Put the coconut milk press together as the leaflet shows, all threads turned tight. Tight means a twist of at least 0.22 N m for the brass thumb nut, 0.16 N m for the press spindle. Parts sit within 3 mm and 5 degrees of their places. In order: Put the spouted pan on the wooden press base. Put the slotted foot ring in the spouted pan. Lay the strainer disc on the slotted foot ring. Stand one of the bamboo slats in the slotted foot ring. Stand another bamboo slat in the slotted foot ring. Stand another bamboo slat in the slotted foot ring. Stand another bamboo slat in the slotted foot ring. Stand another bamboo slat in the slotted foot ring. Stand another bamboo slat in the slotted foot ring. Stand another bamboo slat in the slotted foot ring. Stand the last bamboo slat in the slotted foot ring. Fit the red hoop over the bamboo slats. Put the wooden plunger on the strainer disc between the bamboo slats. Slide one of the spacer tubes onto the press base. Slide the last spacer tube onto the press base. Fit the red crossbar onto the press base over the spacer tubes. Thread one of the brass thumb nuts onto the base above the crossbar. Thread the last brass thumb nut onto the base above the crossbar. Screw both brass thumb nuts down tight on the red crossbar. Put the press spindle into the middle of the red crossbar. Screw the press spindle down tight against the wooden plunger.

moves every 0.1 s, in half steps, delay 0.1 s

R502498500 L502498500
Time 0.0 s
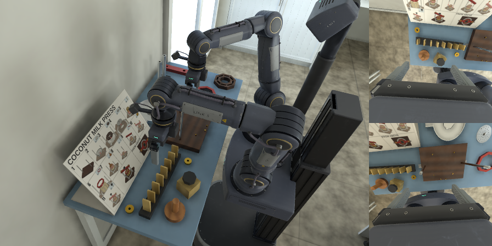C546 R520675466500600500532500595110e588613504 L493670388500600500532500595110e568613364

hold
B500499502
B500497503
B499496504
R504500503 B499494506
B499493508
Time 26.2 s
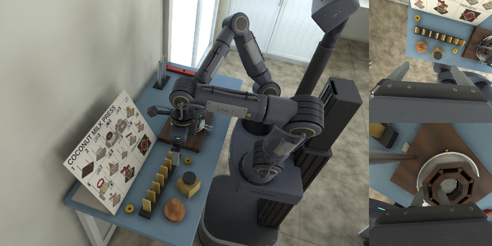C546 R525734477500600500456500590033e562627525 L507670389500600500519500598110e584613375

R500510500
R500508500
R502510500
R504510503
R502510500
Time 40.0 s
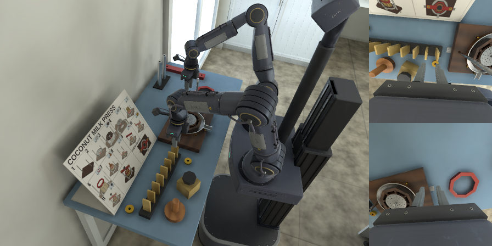C546 R523722535499600499548501588030e590619539 L505717434500600500534500594024e553618389

R579550574500510500500 L501518518
R565546572500510500504
R549538561500508500500
R530524541
R515512521502502498500
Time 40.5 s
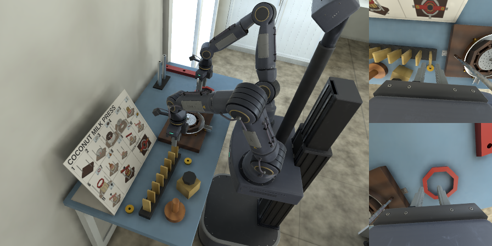C546 R541734553499600499555501584034e595620542 L505720438500600500535500594024e551619391

hold
R502498498
hold
hold
hold
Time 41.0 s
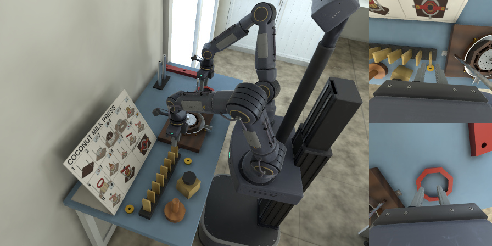C546 R542735555500600500555500583034e595620542 L505720438500600500535500594024e551619391

R500498498 L502498498
R501498496
L502498498
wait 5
L500518498
L500538498
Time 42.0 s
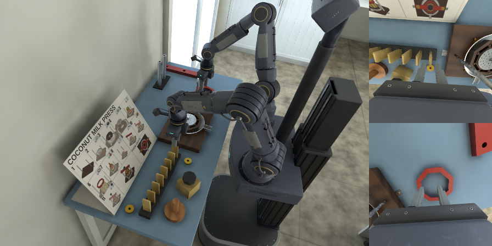C546 R542735554500600500555500583034e595620542 L505722437500600500535500594024e551619391

L500546498
L500538500
L502522500
hold
hold
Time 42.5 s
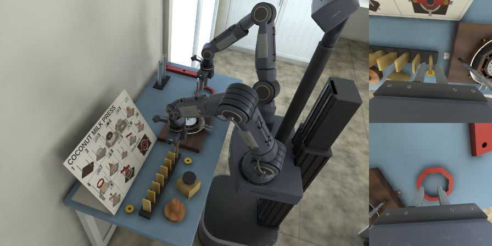C546 R542735554500600500555500583034e595620542 L505730438500600500535500594024e546621393

L500498498500500500476
hold
hold
hold
hold
hold
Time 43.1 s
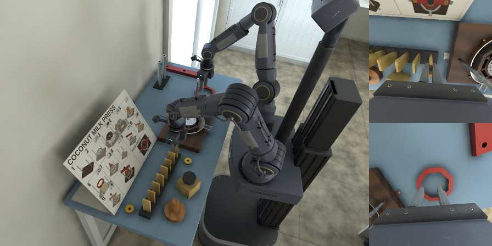C546 R542735554500600500555500583034e595620542 L504730437500600500535500594007e546621393

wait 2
L502476498
L506450501
L515422509
L525410518
L534422528
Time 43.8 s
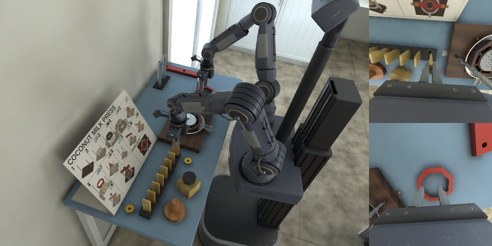C546 R542735554500600500555500583034e595620542 L506720438500600500535500594007e552619391

L540448537
L547474557
L550490575500498500500
L543498598
L530498612
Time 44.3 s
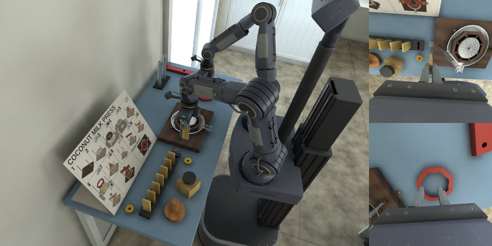C546 R542735554500600500555500583034e595620542 L517708452500600500534500594007e558615394

L520498623500498500500
L512498626
L508498621502498500500
L508498613
L509500591
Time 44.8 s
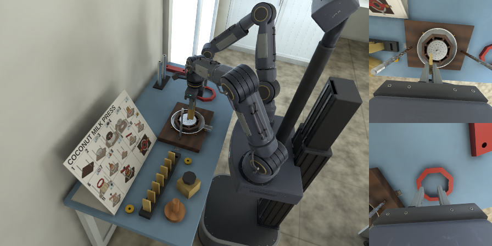C546 R542735554500600500555500583034e595620542 L522708484500600499533501594007e549620417

L510504562
L507514532
R500498498 L503522509
L500516500
hold
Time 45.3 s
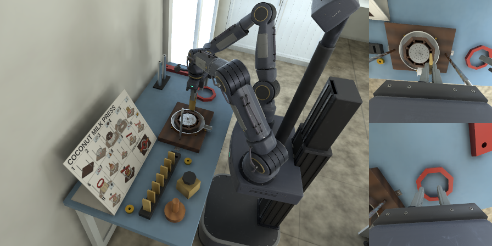C546 R542735554500600500555500583034e595620542 L524711499500600500533500595007e547625429

L502500498
hold
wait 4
L501500496500498500500
L501506496
L503510496
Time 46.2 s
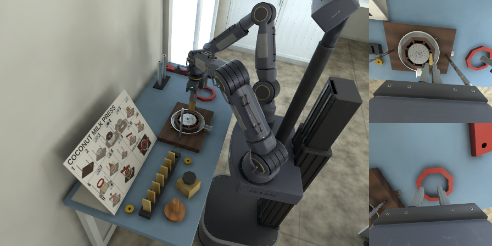C546 R542735554500600500555500583034e595620542 L524712499500600500532500595007e547625430

L502510498
L500510498
L501510496
L501510496
L502508498
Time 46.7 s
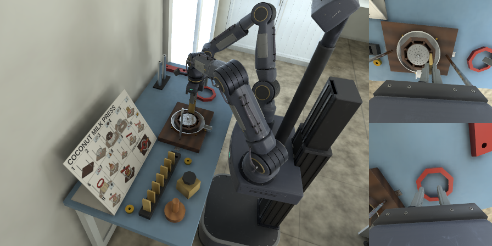C546 R542735554500600500555500583034e595620542 L524715499500600500532500595007e546626430

L502510498
L502510498
L500510498e490508500
L500510498
L502510498
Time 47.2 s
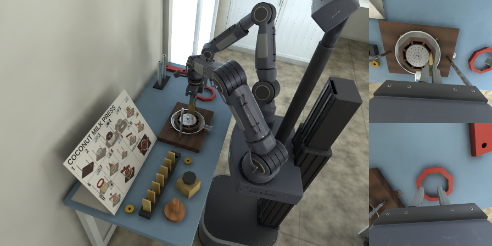C546 R542735554500600500555500583034e595620542 L523719499500600500532500595007e545628431

L502510498
L500510498
L500510498
L500510498
L500506498
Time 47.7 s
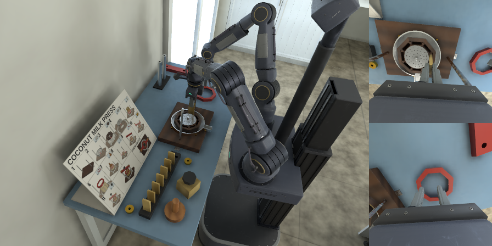C546 R542735554500600500555500583034e595620542 L524721499500600500532500595007e544628432

hold
hold
L500498498
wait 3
L502498498500500500515
hold
hold
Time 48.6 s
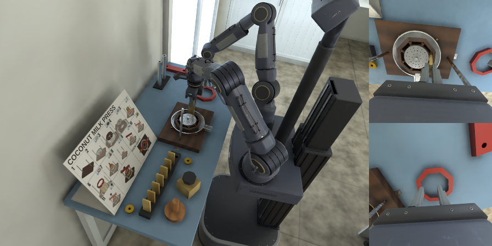C546 R542735554500600500555500583034e595620542 L523721499500600500532500595007e544629432

hold
hold
hold
hold
hold
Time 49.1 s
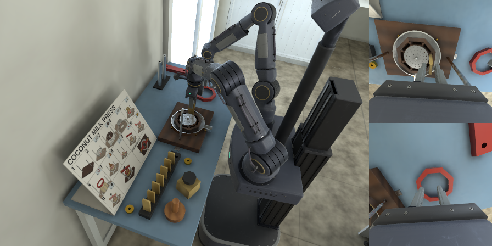C546 R542735554500600500555500583034e595620542 L524721500500600500532500595022e544629432

L501480496
L501462494
L506454489502500502500
L510456477
L516470452
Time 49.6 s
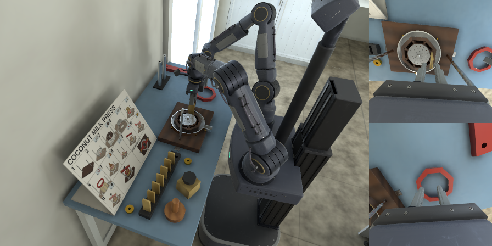C546 R542735554500600500555500583034e595620542 L524714498499600500532500595022e546626429

L520488426
L520498402500502498500
L518502381
L506504377500502500500
L492502377
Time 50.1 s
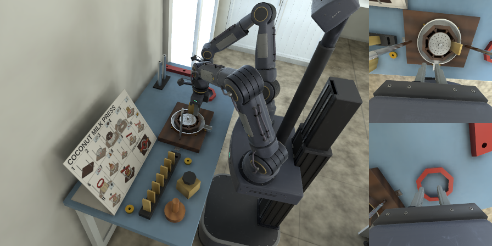C546 R542735554500600500555500583034e595620542 L528712470500600501533499594022e554617405

L473502380
L459506382498502500500
L445514394
L433522402
L425528413
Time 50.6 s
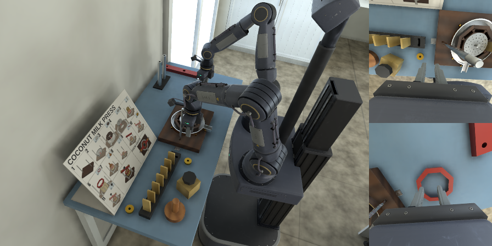C546 R542735554500600500555500583034e595620542 L517714443500600501534500594022e559615391

L425532425500502500503
L440528445
L459518465
L481508483
hold
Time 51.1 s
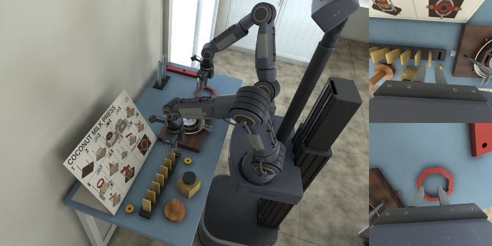C546 R542735554500600500555500583034e595620542 L501721428500600501535499594025e553619387

hold
L502498500
hold
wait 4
L500518500
L500534502
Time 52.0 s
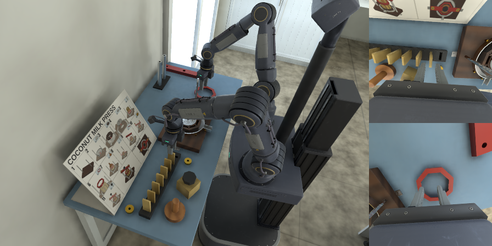C546 R542735554500600500555500583034e595620542 L501721428500600500535500594025e553619387

L502540500
L502534500
L502520498500502500500
hold
hold
